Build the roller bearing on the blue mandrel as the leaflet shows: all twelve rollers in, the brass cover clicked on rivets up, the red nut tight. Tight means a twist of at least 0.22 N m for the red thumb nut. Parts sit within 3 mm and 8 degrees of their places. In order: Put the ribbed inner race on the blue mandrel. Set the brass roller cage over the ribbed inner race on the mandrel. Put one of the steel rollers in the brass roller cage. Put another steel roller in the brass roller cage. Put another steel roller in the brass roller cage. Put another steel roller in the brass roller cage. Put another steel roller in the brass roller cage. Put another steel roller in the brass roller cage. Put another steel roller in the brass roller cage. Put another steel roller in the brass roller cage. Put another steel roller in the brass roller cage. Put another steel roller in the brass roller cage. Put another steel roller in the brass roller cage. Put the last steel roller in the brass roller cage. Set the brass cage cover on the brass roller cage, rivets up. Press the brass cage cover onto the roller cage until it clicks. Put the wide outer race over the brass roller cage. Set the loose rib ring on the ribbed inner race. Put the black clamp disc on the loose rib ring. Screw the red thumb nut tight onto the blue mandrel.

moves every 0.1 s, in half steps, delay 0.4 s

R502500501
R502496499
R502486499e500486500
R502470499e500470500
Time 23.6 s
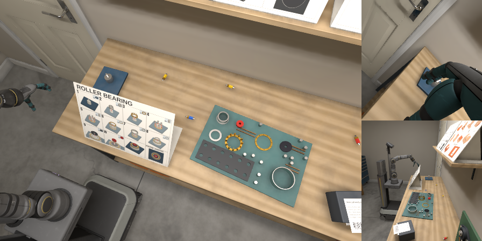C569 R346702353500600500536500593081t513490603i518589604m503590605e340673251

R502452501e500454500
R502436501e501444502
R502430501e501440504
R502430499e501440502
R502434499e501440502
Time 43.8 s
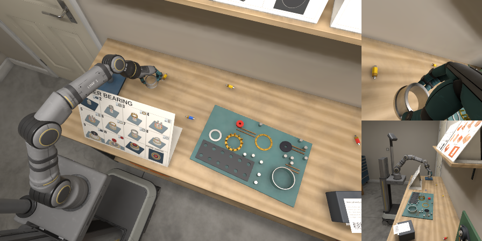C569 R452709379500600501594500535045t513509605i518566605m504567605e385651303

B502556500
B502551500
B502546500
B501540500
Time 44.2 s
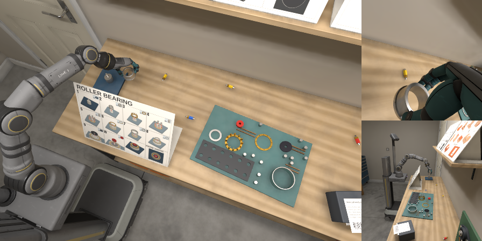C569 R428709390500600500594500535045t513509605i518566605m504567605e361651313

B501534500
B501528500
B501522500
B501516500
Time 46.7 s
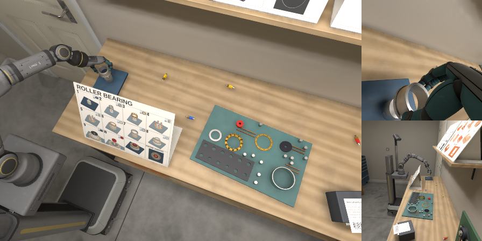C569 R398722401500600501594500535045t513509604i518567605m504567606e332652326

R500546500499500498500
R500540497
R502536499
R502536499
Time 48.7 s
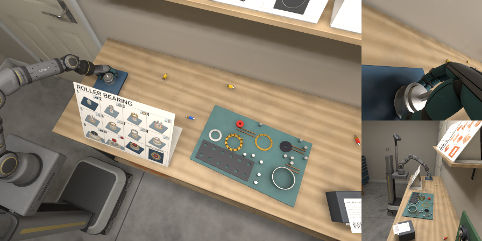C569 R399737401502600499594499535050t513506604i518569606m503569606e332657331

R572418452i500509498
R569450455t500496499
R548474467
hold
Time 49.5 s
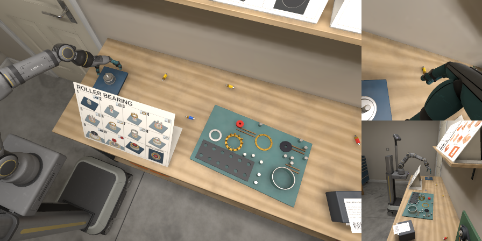C569 R410713393502600499594499535081t513489603i518586605m503590605e337651322

hold
B500498500
B500492500
B500484500
B500475500
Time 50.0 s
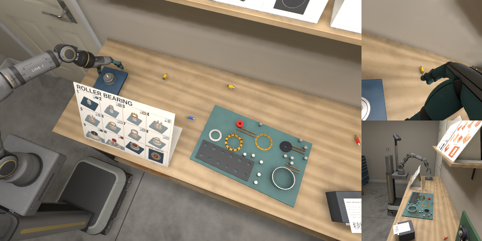C569 R411712392502600499594499535081t513489603i518586605m503590605e337651322

B501467500
B501459500
B501452499
B500446499
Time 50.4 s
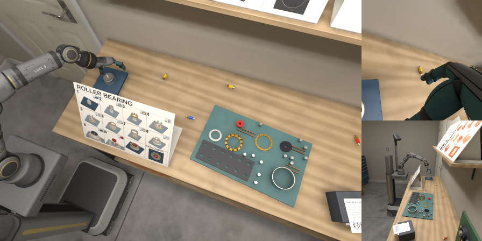C569 R416712390502600499594499535081t513489603i518586605m503590605e342651320

B500440499
B501434500
B501430500
B501427500
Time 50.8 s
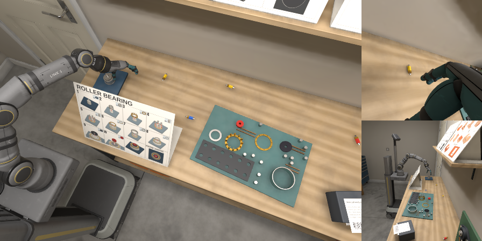C569 R434712384502600499594499535081t513489603i518586605m503590605e359651314

B501424499
B501422499
B501422499
B501423500
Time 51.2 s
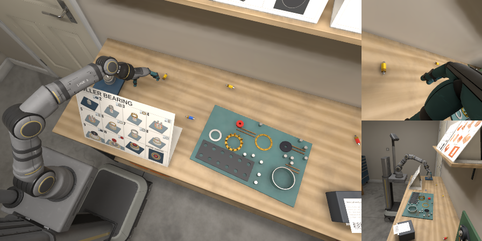C569 R459712374502600499594499535081t513489603i518586605m503590605e385651304

B501424500
B501426500
B501429499
B501434499
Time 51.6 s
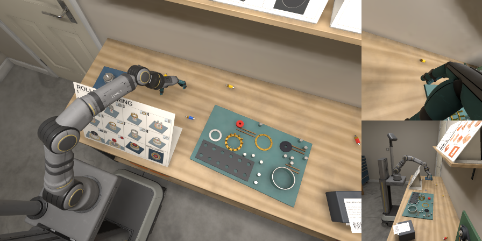C569 R489712363502600499594499535081t513489603i518586605m503590605e414651294

B501439499
B501445500
B500451500
B500458500
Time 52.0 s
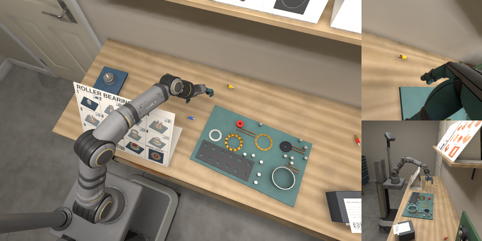C569 R516712353502600499594499535081t513489603i518586605m503590605e441651284

B500466500
B501474500
B501482500
hold
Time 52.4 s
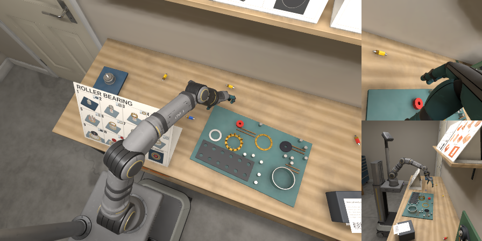C569 R535712346502600499594499535081t513489603i518586605m503590605e460651277

hold
hold
hold
hold
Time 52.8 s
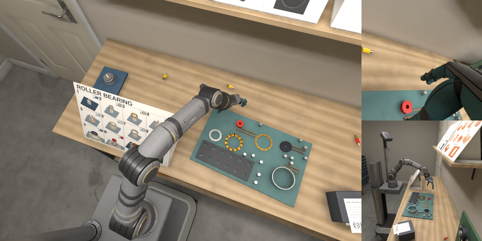C569 R543713344502600499594499535081t513489603i518586605m503590605e467651274

hold
hold
hold
hold
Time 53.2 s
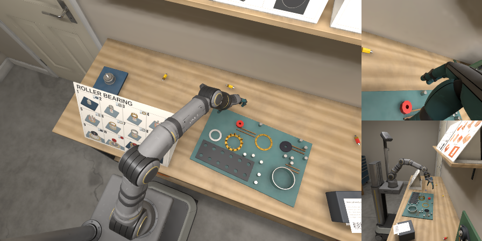C569 R542712344502600499594499535081t513489603i518586605m503590605e467651274

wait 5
R506512476503500500500
R510526450507500502500
R519548408516502507500
R524564377529504512500
R528576357536506517500
R528578355538506517500
R524572377530506514500
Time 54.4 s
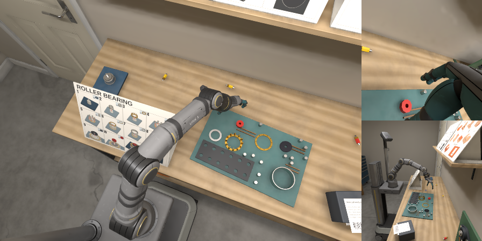C569 R543714340501600501594498534081t513489603i518586605m503590605e467648271

R518558408519504507500
R511538446
R506522474
hold
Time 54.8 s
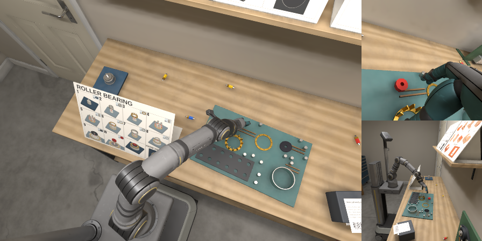C569 R546726321494598518595500532081t513489603i518586605m503590605e470644258

hold
hold
R500500500
hold
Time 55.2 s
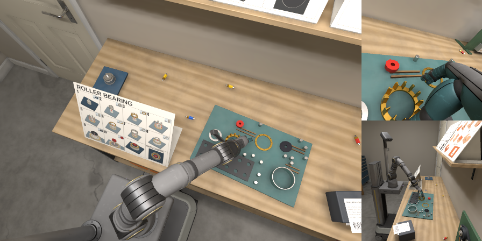C569 R548731312492597524595500531081t513489603i518586605m503590605e473644254

Ri500503499m500498500
Ri498503499m500483499
Ri496503499m500462488
Ri496502499m501453469
Ri497501499m502465463
hold
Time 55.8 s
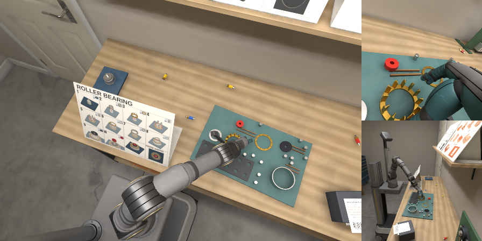C569 R548732312492597524595500531081t513489603i517587605m503585605e473644254

hold
Rm501498494
Rm500500496
hold
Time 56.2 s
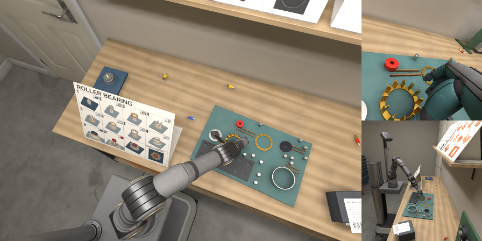C569 R548732312492597524595500531060t513489603i513587605m505537569e473644254

hold
R501512507m500500499
R504528517501498502500
R504544523501496502500
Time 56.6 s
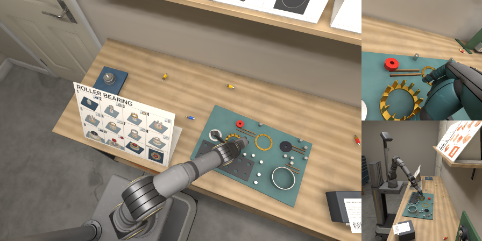C569 R548732312492597524595500531059t513489603i513585605m505537563e473644254

R502552524
R502542517
R499528511
hold
Ri500504499
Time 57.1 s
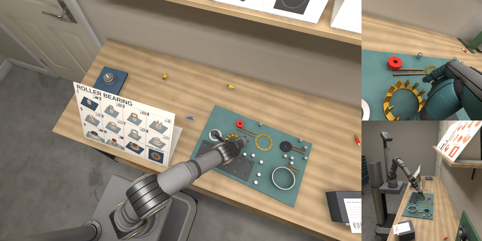C569 R548737314491597524595501532059t513489603i513585605m505536562e476646255

R500502500
hold
Rt500504501i500499500
Rt500510501i500495501
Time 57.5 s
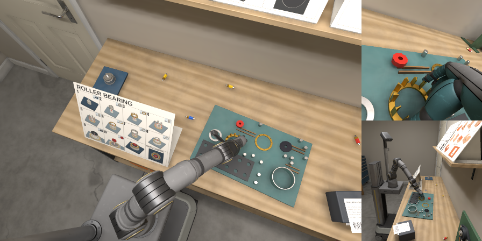C569 R548740316491597525594500533060t513489603i513587605m505536562e478647257

Rt500509501i500494501
Rt500507500i500491501
Rt500501500i500496501
Rt500507501i500493502m500500499
Rt500513501i500488502m500500497
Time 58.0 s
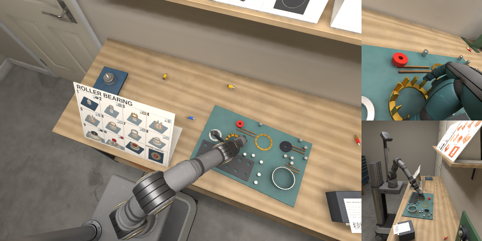C569 R548740315491596525594500533053t513496604i513586605m505536562e478647257

Rt500517501i500484502
Rm500500497
Rm500500497
Rt501516501
Rm500500497
hold
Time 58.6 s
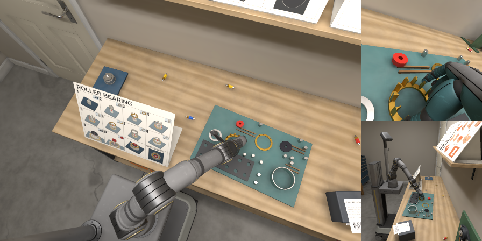C569 R548740315491596525594500533048t513499604i513582605m505537559e478647257

hold
R500478500m500500498
R500452500500502500500
R498414501499506498500
R495386507499514498500t500516501m500501498
R478370527500522500500
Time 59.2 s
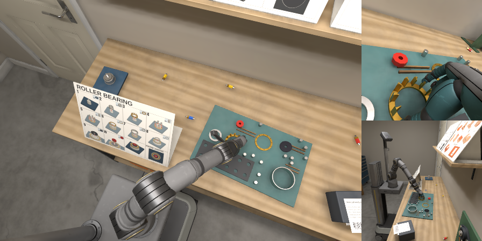C569 R548740315491597525594501533048t513499604i513582605m505537555e478647257

R458370552500528500500
R434394583500534500500
R415420607500538500500
R403446623499538498500
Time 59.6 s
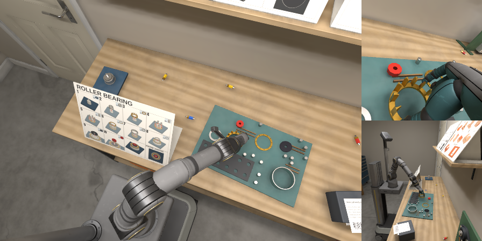C569 R547726316493597525596500528049t512499605i513582605m505537553e470643256

R398458630500538497500
R401466624500532497500
R409472615502526499500e477524559
R425478593
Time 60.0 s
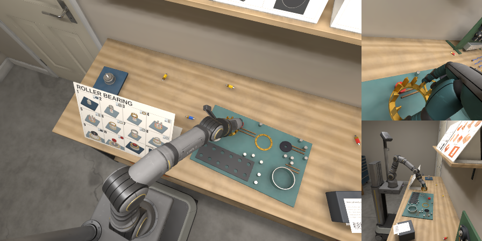C569 R537712330496597525599501511049t512499605i513582605m505538552e460642260

R442484571
R464490544
hold
hold
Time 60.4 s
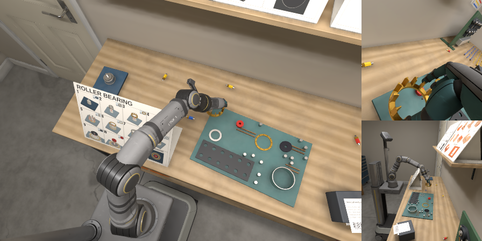C569 R523708348501597526600500496049t512499605i513582605m505538552e456645269

hold
hold
hold
hold
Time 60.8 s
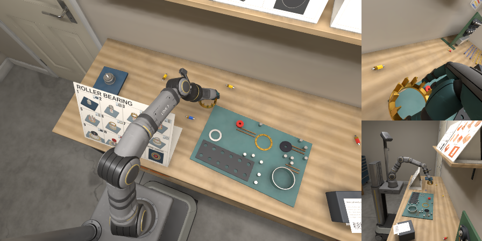C569 R518707353501597526600500495049t512499605i513582605m505538552e455647272

B500504500
B500512500
R498498501 B500521500
B500530499
B500538499
B500546499
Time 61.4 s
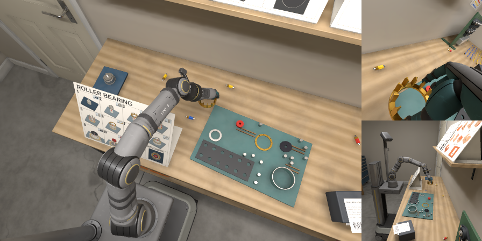C569 R518707354501597526600500495049t512499605i513582605m505538552e453647273

B500553499
B501560499
B501565499
B501570499
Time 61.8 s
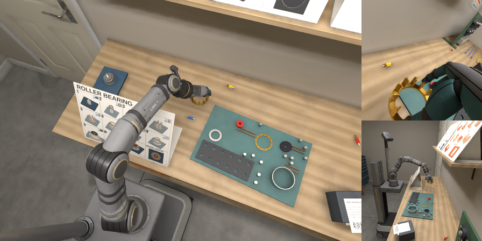C569 R506707358501597526600500495049t512499605i513582605m505538552e440647278

B500573499
B500576499
B500577499
B501577499
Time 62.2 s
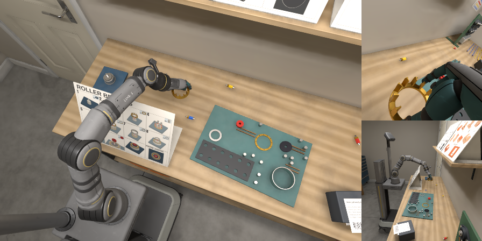C569 R484707367501597526600500495049t512499605i513582605m505538552e417647287

B501576499
B500574499
B500571499
B500567499
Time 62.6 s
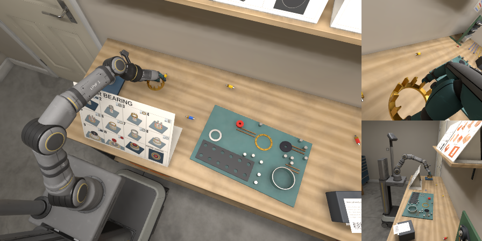C569 R456707378501597526600500494049t512499605i513582605m505538552e389647299

B500562499
B500556499
B500549499
B501541499
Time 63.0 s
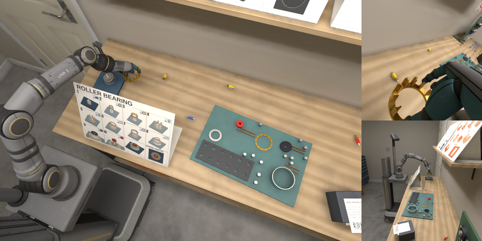C569 R429707389502597526600500494049t512499605i513582605m505538552e362647309

B500533499
B500524500
B500515500
hold
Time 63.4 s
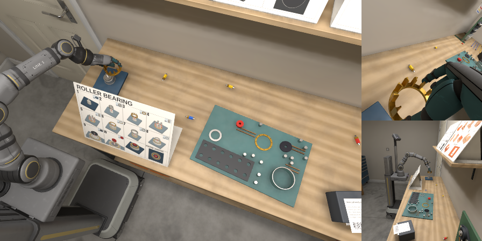C569 R409707397502597526600500494049t512499605i513582605m505538552e344647317

hold
hold
hold
R500502500
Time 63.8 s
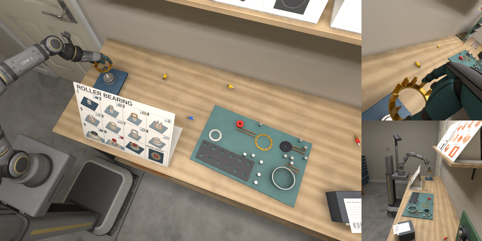C569 R401707400502597526600500494049t512499605i513582605m505538552e337647319

R497518500
R492540499
R486558499
R483570499
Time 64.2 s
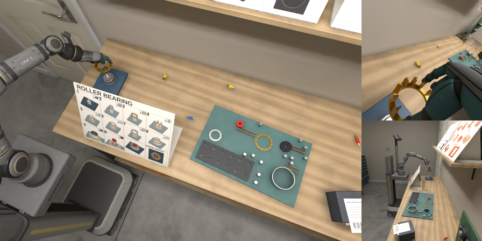C569 R402707400502597526600500494049t512499605i513582605m505538552e337647319

R484570500
R486564499
R489546499
R494526500
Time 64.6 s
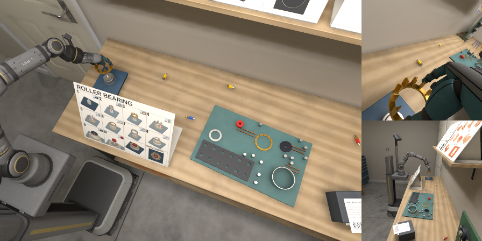C569 R400713400501597526600500494049t512499605i513582605m505538552e336647321

hold
hold
hold
hold
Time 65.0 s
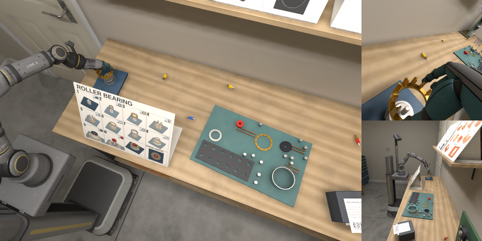C569 R398722400502597526600500494049t512499605i513582605m505538552e336649323

R503518500
R503536500500500503500
R506550500
R503550500
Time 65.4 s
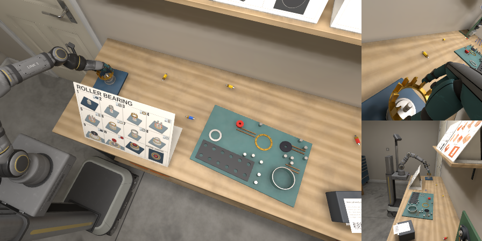C569 R398723400502597526600500494049t512499605i513582605m505538552e336649323

R503546500
R502540499
R502536499
R502534499
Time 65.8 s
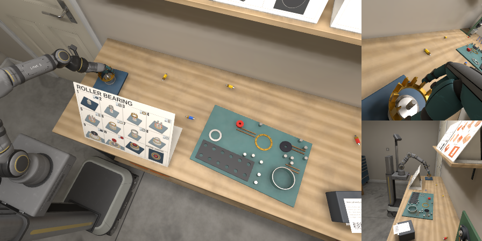C569 R398729400500597526600501494049t512499605i513582605m505538552e336651326

R502532499
R502530499
R500522500
hold
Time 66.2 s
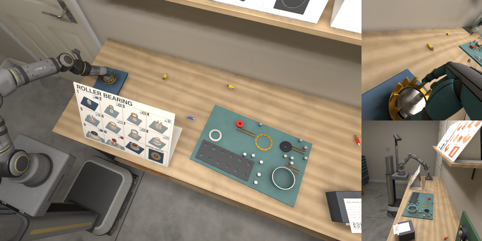C569 R398735400500597526600501494049t512499605i513582605m505538552e336653328

hold
hold
Rt501512501i500489501
R503500500t500504501i500496501
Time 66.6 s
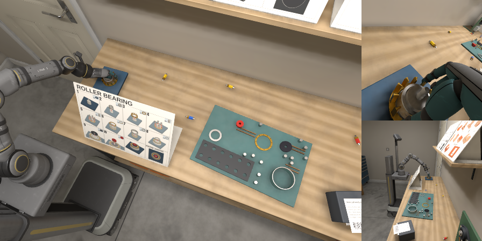C569 R398738400500597526600501494049t512499605i513582605m505538552e336654330

R503498500t500499500i500501500
R503494500t500499500i500501500
R502480499t500499500i500502500
R502462499t500498500i500502500
R502442499t500494499i500504499m500500502
R500428500t501494499i501504499m500499505
R500430500m500498506
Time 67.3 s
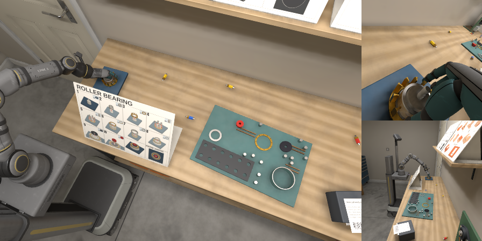C569 R398738400500597526600501494052t512496604i512584605m505538552e336654329

R500438500m500499506
R500460500m500500505
hold
R501490502
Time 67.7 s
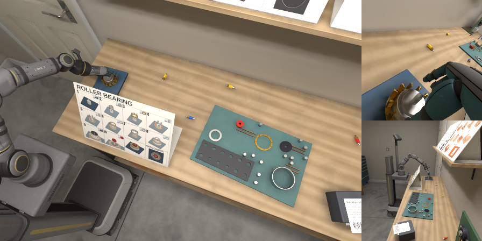C569 R399730400500597526600501494060t512490603i513588604m505537556e336651326

Rm500500501
hold
hold
R503476497t500503501i500498501
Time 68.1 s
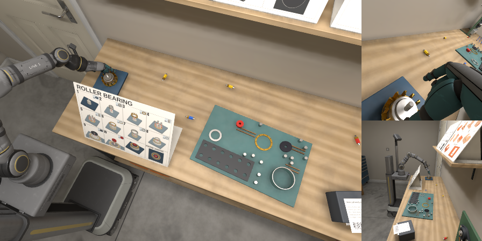C569 R398724400500597526600501494061t513489603i513589604m505536561e336649324

R512454492497500500500t500508501i500492501
R538432474490500501500t500511501i500489501
R570426452482498500500t500512500i500488500
R602430431473498500500t499511500i499488500
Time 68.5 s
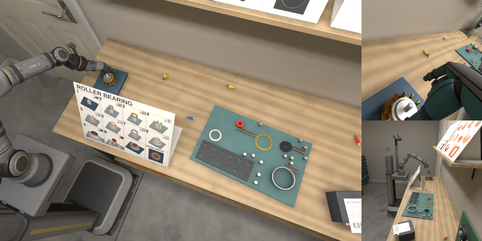C569 R398723400500597526600501494060t513490603i513589604m505536562e336649324

R624440417466496501500t499512500i499487500
R630448412466496501500t500514500i500487500
R623456416469496501500t500512500i500488500
R602464429479498500500t500510500i500495500
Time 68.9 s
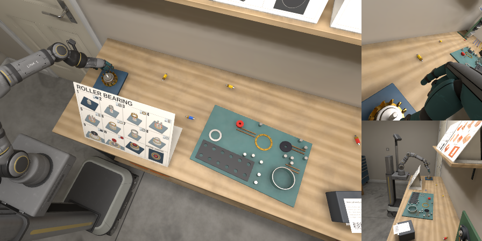C569 R406713395500598519600501494039t513503604i513574605m505536562e339647320

R579472444t500503500i500496500
R551484464493500498500t500503500i500497500
Rt501503499i501495499
Rt502517495i502482495m500500498
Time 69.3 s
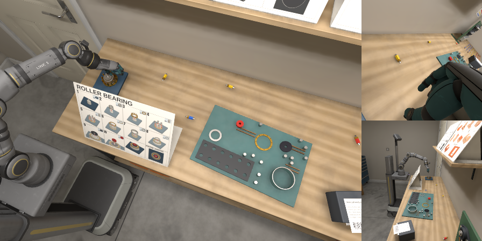C569 R424706381499600503600501496018t512518605i513560605m505536562e346649320

R506498498500500500500t500505499i500496499m500501500
Rt501514496i501488496m500500499
Rt499492503i499510503m500500501
R500500500t499492502m500500501
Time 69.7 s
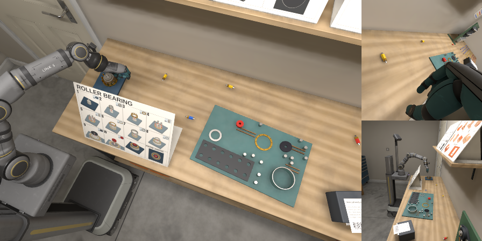C569 R430704377500600500600500496008t513524603i514553604m505536562e349650320

hold
B500496500
B500489500
B500479501
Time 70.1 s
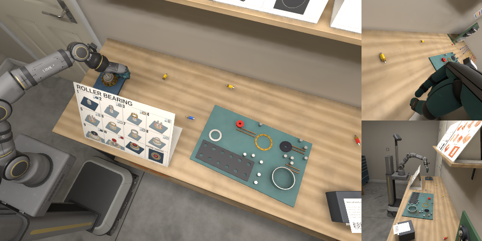C569 R431704377500600500600500496007t513526604i513554605m505536562e349650320

B500470501
B499461501
B499454501
B499447501
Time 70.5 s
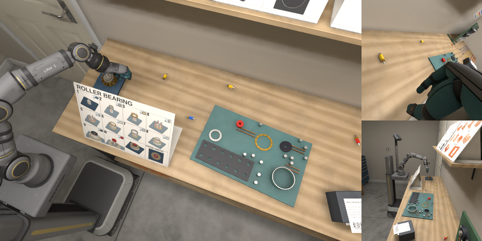C569 R434704375500600500600500496013t512522604i513558606m505537562e352650318

B500440502
B500434502
B499430502
B499427502
